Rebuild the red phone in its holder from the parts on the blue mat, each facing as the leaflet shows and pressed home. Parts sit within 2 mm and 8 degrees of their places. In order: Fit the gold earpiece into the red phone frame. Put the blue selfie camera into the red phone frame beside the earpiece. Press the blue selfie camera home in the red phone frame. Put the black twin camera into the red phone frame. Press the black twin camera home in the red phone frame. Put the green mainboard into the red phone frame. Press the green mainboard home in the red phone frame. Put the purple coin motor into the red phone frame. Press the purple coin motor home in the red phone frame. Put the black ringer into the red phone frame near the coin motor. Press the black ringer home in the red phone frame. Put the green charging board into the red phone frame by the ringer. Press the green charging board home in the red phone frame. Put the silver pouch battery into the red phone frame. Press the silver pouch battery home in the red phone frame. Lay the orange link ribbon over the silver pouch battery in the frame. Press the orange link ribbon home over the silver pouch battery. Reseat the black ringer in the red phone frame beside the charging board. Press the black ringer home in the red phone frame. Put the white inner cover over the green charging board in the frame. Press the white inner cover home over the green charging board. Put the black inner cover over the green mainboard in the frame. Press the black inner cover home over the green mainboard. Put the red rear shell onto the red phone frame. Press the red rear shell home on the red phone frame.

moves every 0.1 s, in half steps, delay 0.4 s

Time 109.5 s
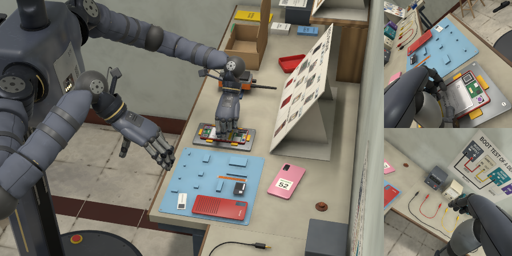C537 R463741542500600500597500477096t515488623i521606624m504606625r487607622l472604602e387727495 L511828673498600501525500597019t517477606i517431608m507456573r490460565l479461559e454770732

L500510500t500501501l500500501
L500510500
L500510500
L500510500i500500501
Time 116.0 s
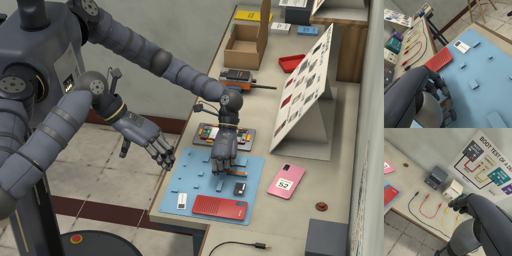C537 R462741542500600500597500477096t515488623i521606624m504606625r487607622l472604602e388727495 L507827627498600494526506597001t518465606i519443608m506455564r490459558l479459552e462777710

L487498602502504501500
L488504600504504502500
L488508595504504500500
L490512583503504499500
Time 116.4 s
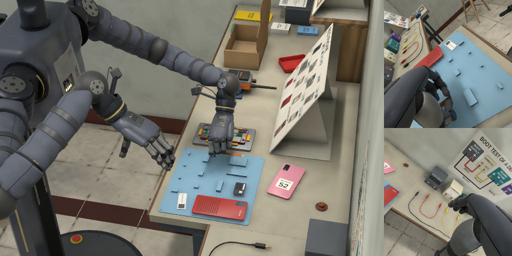C537 R463741542500600500597500477096t515488623i521606624m504606625r487607622l472604602e387727495 L504824650500600497528503596001t518465606i519443608m506455564r490458558l479459552e456774726

L493514564503504499500
L496514541
L497514523502502501500
hold
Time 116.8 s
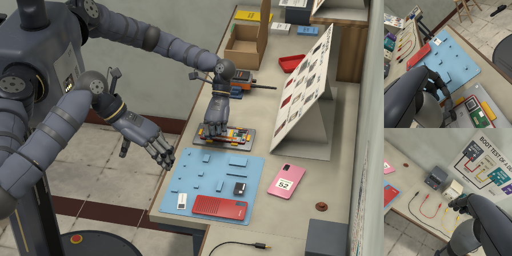C537 R462741542500600500597500477096t515488623i521606624m504606625r487607622l472604602e387727495 L502825670500600498531502595001t518465606i519443608m506455564r490458558l479459552e449769738

L499502502
hold
hold
L501506498
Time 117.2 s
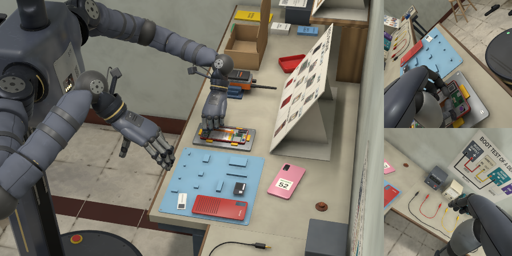C537 R462741542500600500597500477096t515488623i521606624m504606625r487607622l472604602e387727495 L501828676500600499532501595001t518465606i519443608m506455564r490458558l479459552e447768740

L501512498
L499510497
L499506497501500498500
L500504500
hold
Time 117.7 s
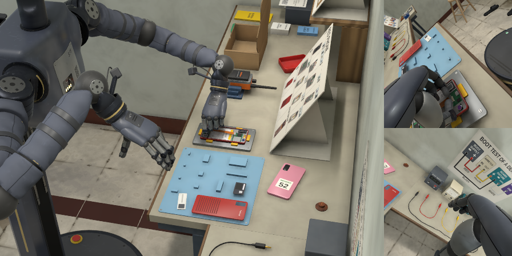C537 R462741542500600500597500477096t515488623i521606624m504606625r487607622l472604602e388727495 L501829676500600500532501595001t518465606i519443608m506455564r490458558l479459552e447769739

hold
hold
Lt500498499i500502499
Lt500501500i500501500
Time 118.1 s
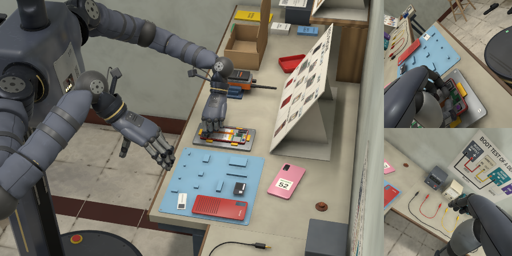C537 R462741542500600500597500477096t515488623i521606624m504606625r487607622l472604602e388727495 L501830676500600500532500595001t518465606i519443608m506455564r490458558l479459552e447769739

Lt500502500i500498500
Lt500503500i500497500
Lt500505501i499492500m500501502r500501502l500501501
Lt500503500i499494500m500501505r500502503l500502503
Li499495500m500501507r501503504
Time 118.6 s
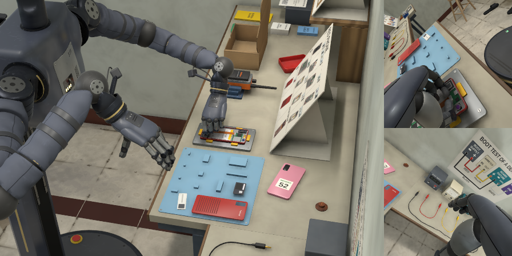C537 R462741542500600500597500477096t515488623i521606624m504606625r487607622l472604602e388727495 L501830676500600500532500595002t518466606i519443608m506455564r490458558l479459552e447769739

Li499495501m500500506r500502503l501502503
L499494497m500500505r500500502l501501503
L497488496m500500502r500500502
L498486495i499495502m500500502r500500502
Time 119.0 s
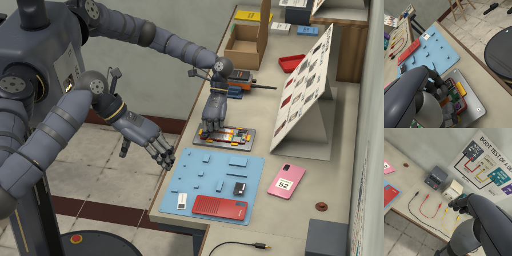C537 R463741542500600500597500477096t515488623i521606624m504606625r487607622l472604602e388727495 L501830676500600500532500595008t518470606i518438607m506457570r490461561l478461555e447769739

L499492497r500500502l500500501
Ll500500501
Li499496502r500499501
Lr500499501l500499501
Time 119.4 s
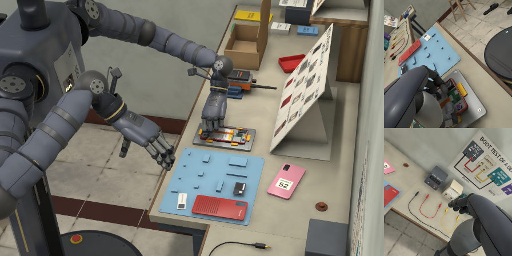C537 R463741542500600500597500477096t515488623i521606624m504606625r487607622l472604602e388727495 L501828676500600500532500595008t518470606i518437607m506457573r490461564l479462558e447769740

L500504500
L502508505502498501500
L502510505
L502512501
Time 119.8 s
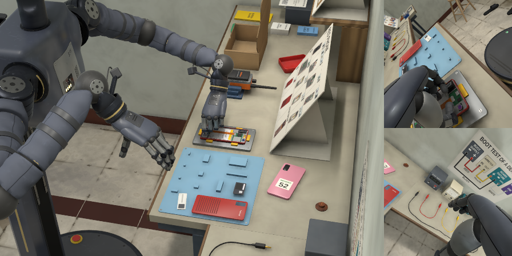C537 R462741542500600500597500477096t515488623i521606624m504606625r487607622l472604602e388727495 L501828676500600500532500595009t518470606i518436607m506457574r490460565l479461559e447768740

L500510500
hold
L500500496
L498500490i499498501
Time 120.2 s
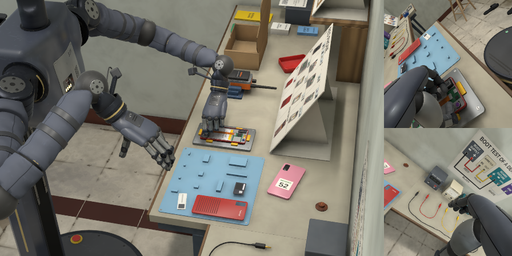C537 R462741542500600500597500477096t515488623i521606624m504606625r487607622l472604602e387727495 L501830677500600501532500595009t518470606i517435608m506457574r490460566l478461559e447769740

L498500487
L497498489
L498494492
L498486492
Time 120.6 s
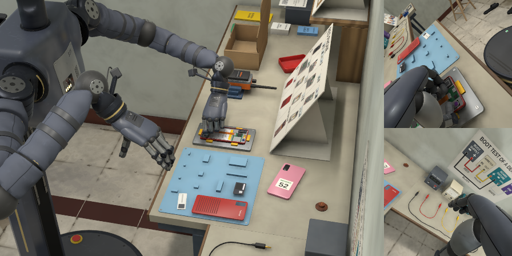C537 R462741542500600500597500477096t515488623i521606624m504606625r487607622l472604602e388727495 L501830677500600501532499595009t518470606i518436608m506457574r490460566l478461559e447769739

L497484494i499494502
hold
Li499493503
L499502497
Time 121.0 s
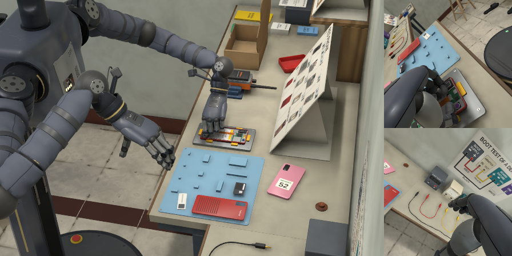C537 R463741542500600500597500477096t515488623i521606624m504606625r487607622l472604602e388727495 L501829676500600501532499595008t518470606i518438607m506457574r490460566l478461559e447769739

hold
L500504500i498493503
L502508505
L502512505
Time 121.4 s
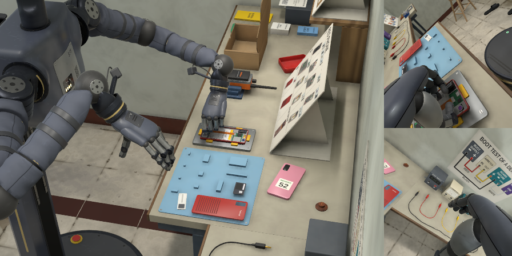C537 R462741542500600500597500477096t515488623i521606624m504606625r487607622l472604602e388727495 L501828676500600500532500595008t518470606i518437607m506457574r490460566l478461559e447769740

L501514503
L501512498
hold
L498504495500500500500i499496501
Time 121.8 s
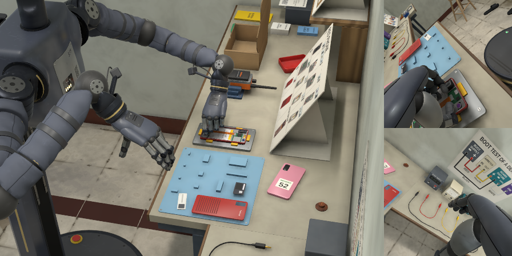C537 R462741542500600500597500477096t515488623i521606624m504606625r487607622l472604602e387727495 L501830677500600500532500595009t518470606i517435608m506457574r490460566l478461559e447769740

L497504489
L498502487
L497498489
L497494489i498494503
